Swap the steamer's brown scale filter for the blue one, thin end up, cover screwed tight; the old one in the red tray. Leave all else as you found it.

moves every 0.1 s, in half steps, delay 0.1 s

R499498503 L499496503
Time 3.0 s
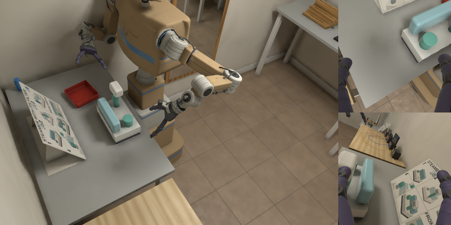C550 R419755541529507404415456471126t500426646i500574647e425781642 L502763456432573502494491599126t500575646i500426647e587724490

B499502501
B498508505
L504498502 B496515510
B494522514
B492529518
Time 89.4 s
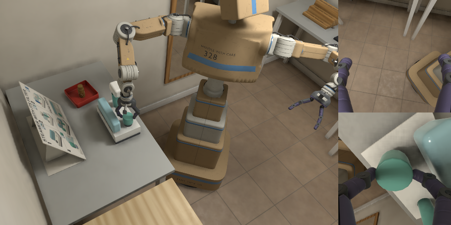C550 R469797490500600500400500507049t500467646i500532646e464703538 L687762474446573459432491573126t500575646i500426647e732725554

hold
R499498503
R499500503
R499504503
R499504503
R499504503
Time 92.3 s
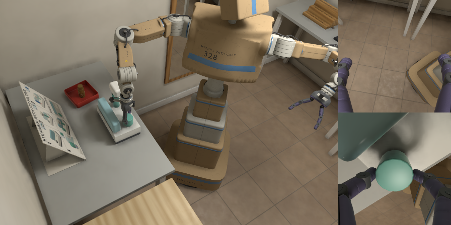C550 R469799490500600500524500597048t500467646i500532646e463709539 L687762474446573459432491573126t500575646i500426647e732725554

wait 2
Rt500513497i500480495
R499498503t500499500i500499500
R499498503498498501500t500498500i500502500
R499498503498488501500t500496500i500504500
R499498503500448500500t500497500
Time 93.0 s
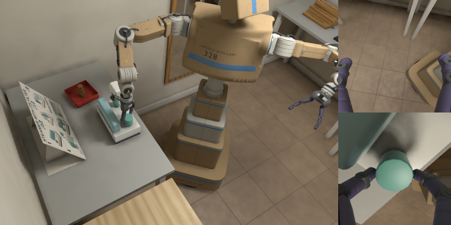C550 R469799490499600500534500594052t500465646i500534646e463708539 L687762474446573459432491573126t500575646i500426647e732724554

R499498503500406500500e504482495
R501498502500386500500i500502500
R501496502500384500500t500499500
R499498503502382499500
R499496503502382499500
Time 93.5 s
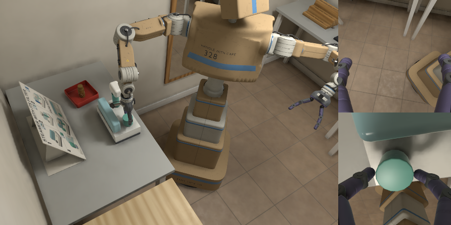C550 R469799490499600500454500589059t500462646i500537646e464705538 L687762474446573459432491573126t500575646i500426647e732724555

R498496501500382500500e502494499
R499496503499390498500
R499498503500434500500
R498496501500476500500
R499498503
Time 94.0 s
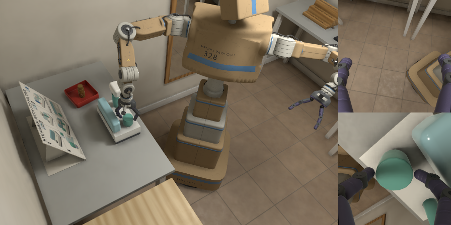C550 R469799490500600500401500514060t500462646i500538646e465702538 L687762474446573459432491573126t500575646i500426647e732725554

hold
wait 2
Rt500505500i500495500
R499498503500502500500
Rt500505500i500495500
R499498503498510501500t500505500i500492499
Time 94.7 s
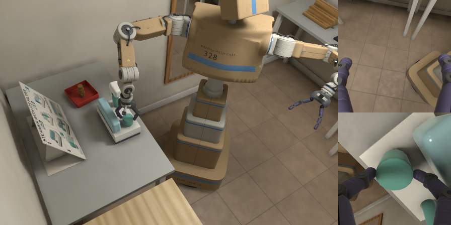C550 R469799490500600500401500513053t500465646i500535646e465702537 L687762474446573459432491573126t500575646i500426647e732725554

R499498503498552501500t500515497i500478495
R498498504500594500500t500524493i500465488
R499498503499612498500t500522494i500468490
R499498503500618500500t500520495i500472492
R499498503500620500500t500516496i500477494
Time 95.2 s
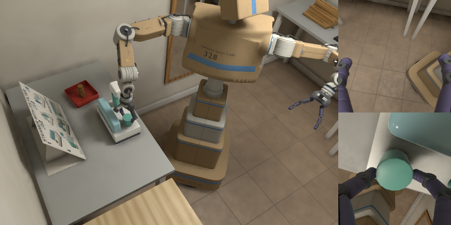C550 R469799490500600500433500574049t500467646i500532646e464705539 L687762474446573459432491573126t500575646i500426647e732725554

R499498503500616500500t500514497i500481495
R498498501500618500500t500512498i500484497e501510497
R498500501500610500500t500511498i500485497e504498495
R499498503498568501500t500510498i500486497
hold
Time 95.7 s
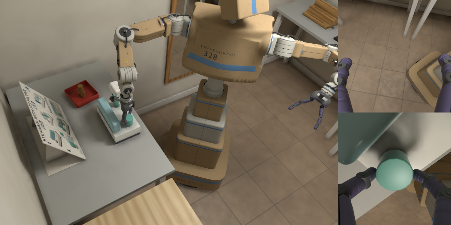C550 R469799490500600500530500595050t500466646i500533647e463708539 L687763474446573459432491573126t500575646i500426647e732725554

Ri500487497
hold
Rt500507499i500490498
Rt500502500i500496500
Rt500499500i500501500
R498498504500498500500t500497500i500503500
R497500502500488500500t500496500i500504500
R498500501500448500500
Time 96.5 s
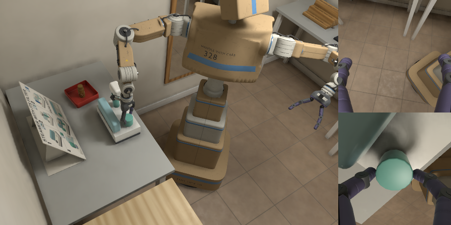C550 R469799490499600500533500594054t500464646i500535647e463708539 L687762474446573459432491573126t500575646i500426647e732725554

R501498502500406500500
R501496502500388500500
R501496502500382500500i500501500e506480494
R499498503500382500500
R498498504500384500500
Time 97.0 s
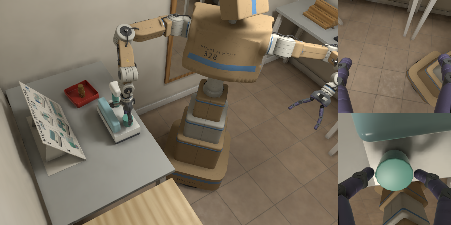C550 R469799490499600500454500589060t500461646i500537647e464705538 L687762474446573459432491573126t500575646i500426647e732725554

R499498503500382500500e502496499
R501498502500392500500
R499498503500432500500
R498496501500474500500
hold
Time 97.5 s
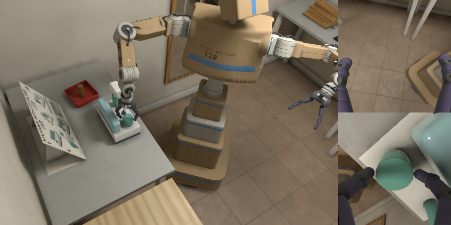C550 R469799490499600500401499512060t500461646i500538647e465702538 L687762474446573459432491573126t500575646i500426647e732725554

hold
Rt500505500i500495500
R499498503500502500500
Rt500505500i500495500
R499498503499510498500t500503499i500495499
R499498503499552498500t500511497i500484496
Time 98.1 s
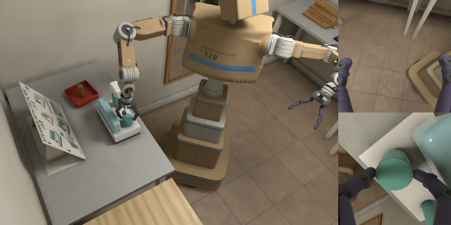C550 R469799490499600500401499513053t500465646i500534647e465703538 L687762474446573459432491573126t500575646i500426647e732725554

R499500503500596500500t500519495i500473492
R499498503500612500500t500519495i500473492
R499498503500616500500i500474493
R498498501500618500500t500517496i500477494
R498498501500618500500t500515497i500479495
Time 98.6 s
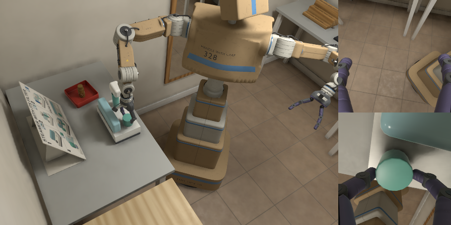C550 R469799490500600500450500587049t500466645i500532646e463707539 L687762474446573459432491573126t500575646i500426647e732725554

R499498503500618500500t500514498i500481496e502508499
R499498503500610500500t500513498i500482496
R499498503500568500500t500512498i500483497
R498498504500526500500t500510498i500485497
Rt500509498i500486497
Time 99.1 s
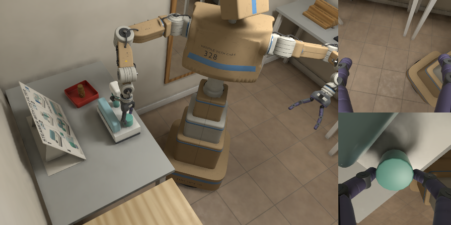C550 R469799490500600500532500595050t500467646i500533646e463709539 L687762474446573459432491573126t500575646i500426647e732725554

Ri500487497
Rt500506499i500491498
Rt500502500i500497500
R499498503500498500500t500499500i500501500
R499498503500496500500t500497500i500503500
R499498503500488500500t500496500i500504500
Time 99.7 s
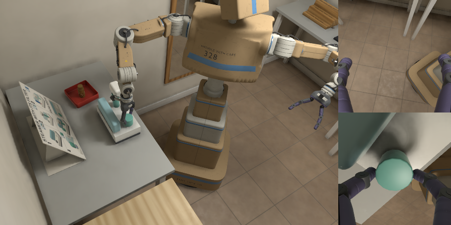C550 R469799490500600500533500594054t500464646i500534647e463709539 L687762474446573459432491573126t500575646i500426647e732725554

R498498501500448500500e501488494
R498498501500406500500
R501496502500388500500
R501498502499384498500i500501500
R499498503499384498500
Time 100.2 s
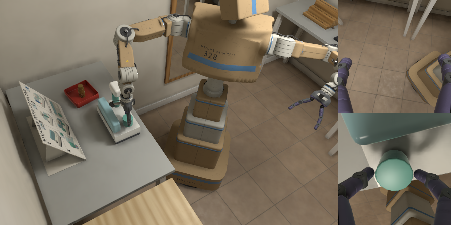C550 R469799490500600500463499593060t500461646i500537647e464706538 L687762474446573459432491573126t500575646i500426647e732725554

R499498503500384500500
R499498503500384500500
R498498501500392500500
R499498503500434500500
R499496503500474500500
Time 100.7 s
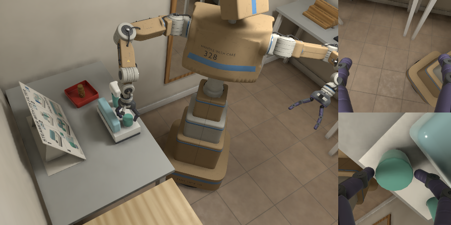C550 R469800490500600500401499517060t500461646i500538647e465703537 L687762474446573459432491573126t500575646i500426647e732725554

hold
hold
Rt500505500i500495500
R498500501499502498500
Rt500505500i500495500
R499498503498510501500t500506499i500491499
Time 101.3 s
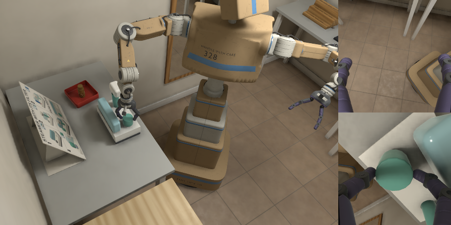C550 R469800490500600500401500512054t500464646i500534647e465703537 L687762474446573459432491573126t500575646i500426647e732725554

R499498503498552501500t500514497i500480495
R498498501500594500500t500521494i500470491
R498498501500614500500t500518495i500474492
R499498503500618500500t500518496i500476494
R499498503500616500500t500515497i500479495
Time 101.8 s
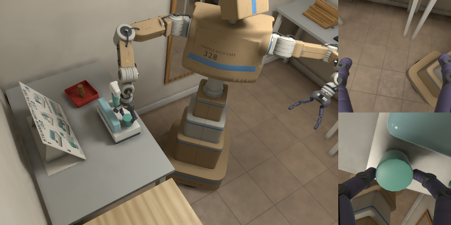C550 R469800490500600500442500581050t500466646i500532646e464707538 L687762474446573459432491573126t500575646i500426647e732725554

R498498501500616500500t500513498i500482496
R498498501500618500500t500512498i500484497e502510499
R499498503500612500500t500511498i500485497e503500498
R499498503498570501500t500510498i500486497
Rt500509498i500487497
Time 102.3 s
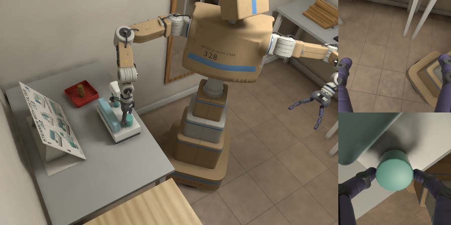C550 R469800490500600500530500595050t500466646i500533647e463709539 L687762474446573459432491573126t500575646i500426647e732725554

R498498501500504500500
hold
Ri500486497
Rt500507499i500488498
R499496503500498500500t500502500i500496500
Rt500499500i500501500
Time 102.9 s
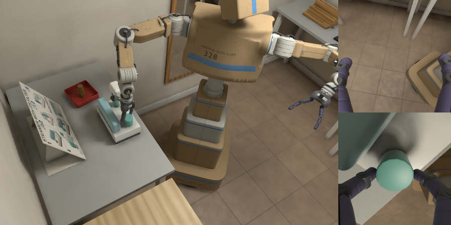C550 R469800490500600500534500594051t500466646i500534647e463709539 L687762474446573459432491573126t500575646i500426647e732725554

R499498503500498500500t500497500i500503500
R499498503500488500500t500496500i500504500
R499498503499448498500
R499498503499406498500
R499498503500386500500
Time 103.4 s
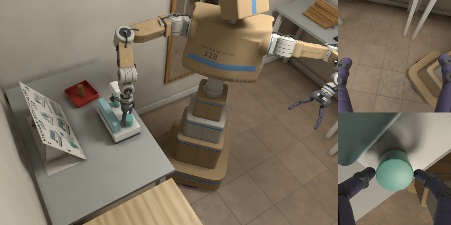C550 R469800490500600500517500599059t500462646i500537647e463708539 L687762474446573459432491573126t500575646i500426647e732725554

R499498503500386500500
R499498503500384500500e506480494
R499498503500382500500
R498496501500382500500e504494495
R499498503499392498500
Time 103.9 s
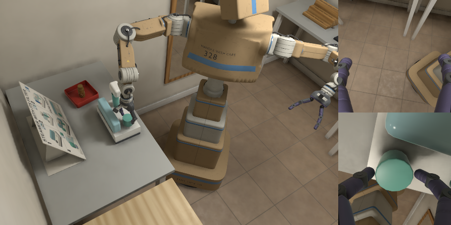C550 R469800490500600500414499550060t500462646i500538647e465704537 L687762474446573459432491573126t500575646i500426647e732725554

R499498503499434498500
R499498503500476500500
R499498503
hold
Rt500505500i500495500
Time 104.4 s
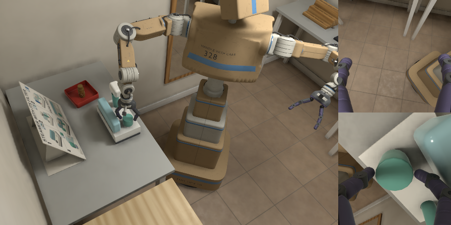C550 R469800490500600500401500512060t500462646i500538647e465703537 L687762474446573459432491573126t500575646i500426647e732725554

hold
Rt500505500i500495500
R498498501498502501500t500506499i500491498
R498498501498510501500t500513497i500481495
R499498503500550500500t500519495i500474492
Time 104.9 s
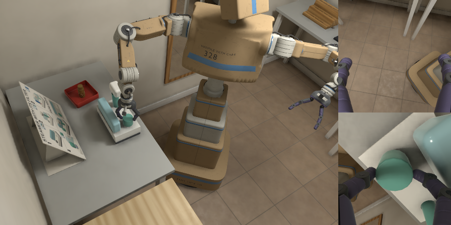C550 R469800490499600500401499513051t500465646i500533647e465703537 L687762474446573459432491573126t500575646i500426647e732725554

R499498503499594498500t500517496i500478494
R498498501499616498500i500479495
R499496503500620500500t500514497i500481496
R499496503500618500500t500512497i500483496
R498498501500618500500t500511498i500484497
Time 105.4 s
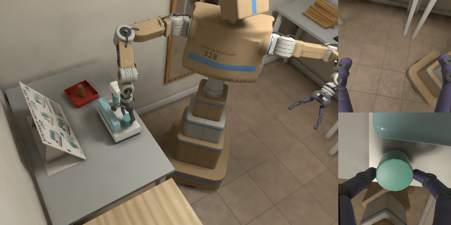C550 R469800490500600500461500592050t500467646i500533646e463708539 L687762474446573459432491573126t500575646i500426647e732725554

R499498503500618500500i500485497e499508498
R499496503500608500500e503496498
R498496501500568500500t500510498i500486497
hold
hold
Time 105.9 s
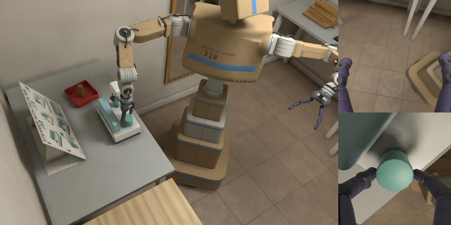C550 R469800490500600500534500594050t500467646i500533646e463709539 L687762474446573459432491573126t500575646i500426647e732725554

hold
Rt500505499i500493499
Rt500500501i500499500
R499496503498498501500t500498500i500502500
R499498503498488501500t500496500i500504500
R499498503500448500500
R499498503500406500500t500497500
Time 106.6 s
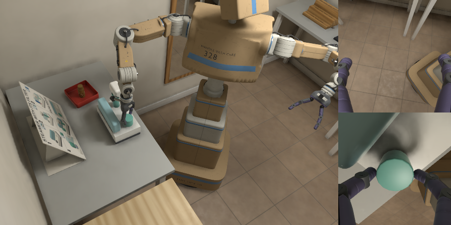C550 R469800490500600500525500597057t500464646i500537647e463708539 L687762474446573459432491573126t500575646i500426647e732725554

R499498503500386500500i500501500
R499498503500384500500e507482493
R499498503500382500500
R499498503500384500500
R499496503500382500500e506494494
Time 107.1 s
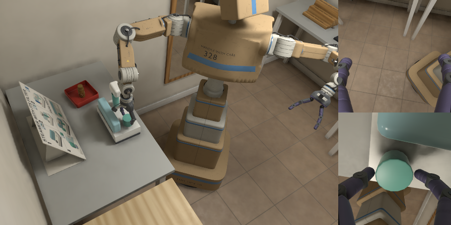C550 R469800490500600500420500561060t500462646i500538647e464704538 L687762474446573459432491573126t500575646i500426647e732725554

R499498503500390500500
R499498503500434500500
R499498503500478500500
hold
hold
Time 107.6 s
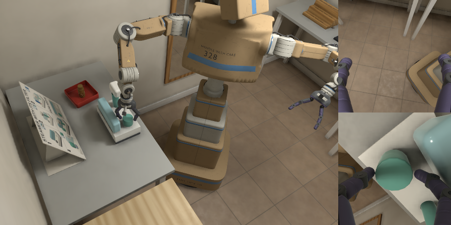C550 R469800490500600500401500512060t500462646i500538647e465703537 L687762474446573459432491573126t500575646i500426647e732725554

Rt500505500i500495500
hold
R501498502500502500500t500505500i500495500
R501498502500510500500t500503499i500496499
R498498501500550500500t500511498i500485497
R498498501500594500500t500518495i500474492
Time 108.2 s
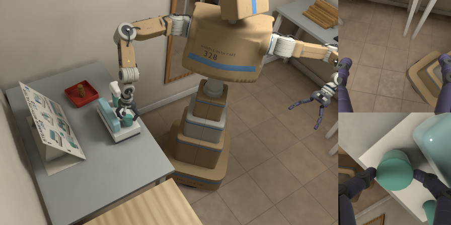C550 R469800490500600500402500520052t500465646i500534647e465703537 L687762474446573459432491573126t500575646i500426647e732725554

R499498503500614500500i500474492
R499496503498618501500t500518495i500475493
R499496503498618501500t500515497i500479495
R499496503500618500500t500514497i500481496
R498496501500616500500t500512497i500483496
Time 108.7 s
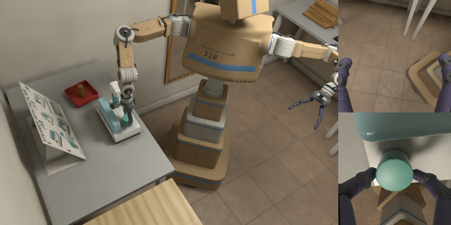C550 R469800490500600500482500598050t500467646i500533646e463709539 L687762474446573459432491573126t500575646i500426647e732725554

R498498501500608500500t500512498i500484497e502500496
R499496503500570500500t500511498i500484497
R499496503498524501500t500510498
Ri500485497
Ri500486497
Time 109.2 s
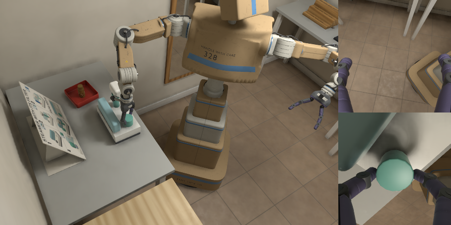C550 R469800490499600500534500594050t500467646i500533646e463709539 L687762474446573459432491573126t500575646i500426647e732725554

Rt500507499i500489498
R499496503500498500500t500502500i500496500
Rt500499500i500501500
R498498501500498500500t500497500i500503500
R498498501500488500500t500496500i500504500
R499498503499448498500
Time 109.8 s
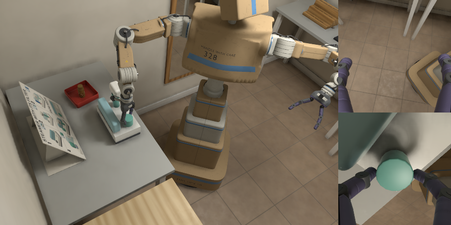C550 R469800490499600500532500595055t500464646i500536647e463709539 L687762474446573459432491573126t500575646i500426647e732725554

R501498502499406498500
R499498503500386500500e506480494
R501496502500384500500
R499496503500386500500
R499498503500384500500
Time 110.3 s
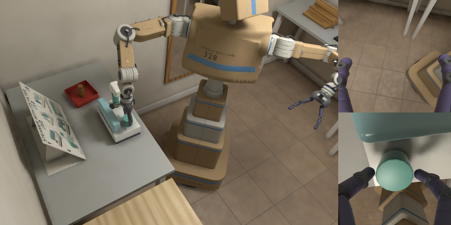C550 R469800490500600500453500588060t500462646i500538647e464705538 L687762474446573459432491573126t500575646i500426647e732726554

R499498503500384500500e502496496
R499498503500392500500
R498498504500432500500
R499498503
hold
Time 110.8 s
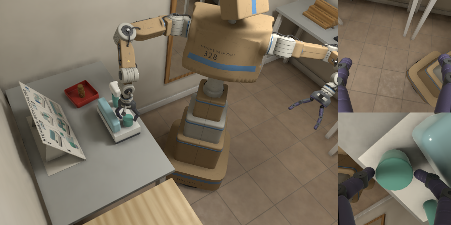C550 R469800490500600500401500512060t500462646i500538647e465703537 L687762474446573459432491573126t500575646i500426647e732725554

hold
R498498501t500505500i500495500
hold
Rt500505500i500495500
R499498503500510500500t500506498i500492498
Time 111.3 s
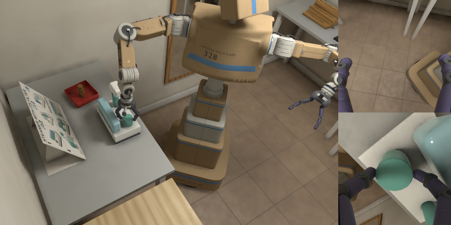C550 R469800490500600500401500512053t500465647i500535647e465703537 L687762474446573459432491573126t500575646i500426647e732725554

R499498503500552500500t500513497i500481496
R499498503498596501500t500518495i500474492
R499498503498614501500t500516496i500476493
R499498503499616498500i500477494
R499498503499616498500t500514497i500480495
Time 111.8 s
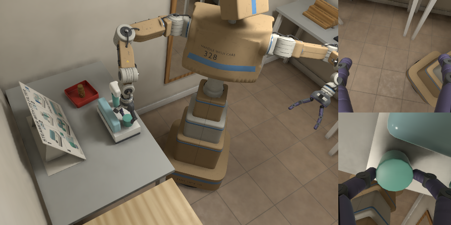C550 R469800490500600500433500574049t500467646i500533646e464706538 L687762474446573459432491573126t500575646i500426647e732725554

R499498503500616500500t500513498i500482496
R498498501500618500500t500512498i500483497
R498498501500608500500t500511498i500484497e503502498
R499498503500568500500t500510498i500485497
R499498503500524500500t500509498i500486497
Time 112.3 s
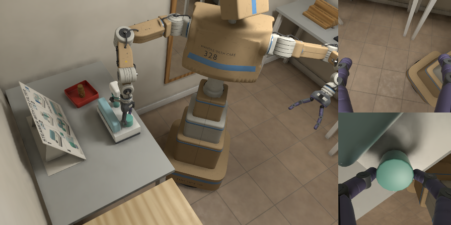C550 R469800490500600500529500596050t500467646i500533647e463709539 L687762474446573459432491573126t500575646i500426647e732725554

Ri500487497
Rt500508499
Rt500506499i500490498
Rt500502500i500497500
Rt500499500i500501500
R498498501500496500500t500497500i500503500
R499498503500488500500t500496500i500504500
R501498502498448501500
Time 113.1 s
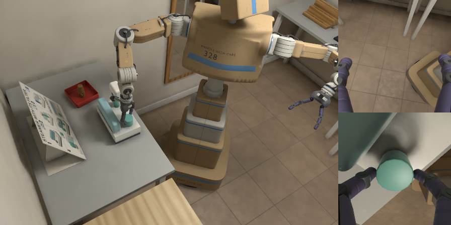C550 R469800490500600500532500595055t500464646i500536647e463709539 L687762474446573459432491573126t500575646i500426647e732725554

R501498502500406500500
R499498503500388500500
R498498501500384500500
R499498503500382500500e504480495
R499496503500384500500
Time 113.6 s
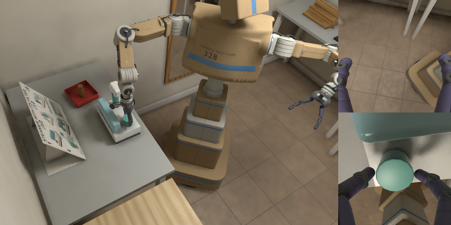C550 R469800490500600500453500588060t500462646i500538647e464707538 L687762474446573459432491573126t500575646i500426647e732725554

R499496503500384500500
R499498503499392498500e500498500
R499498503500432500500
hold
hold
